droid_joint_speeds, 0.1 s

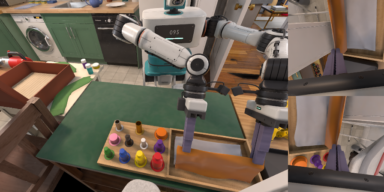R joints 111 0 -117 60 -93 66 -16, 684 -28 127, 57 -12 -81, 80 -15 58, 2. L joints 94 29 -86 67 74 -65 -59, 723 170 129, 58 -12 -81, -79 15 -59, 2. Torso joints 207. Base. Camera 873 -146 553, -71 -3 -70, 0 100 -5

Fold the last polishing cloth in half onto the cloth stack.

[0.04, 0.06, -0.06, 0.34, -0.09, -0.03, 0.30, 1.00, -0.07, 0.17, -0.02, 0.31, -0.10, 0.03, 0.17, 1.00, 0.000, 0.000, 0.000, 0.00]
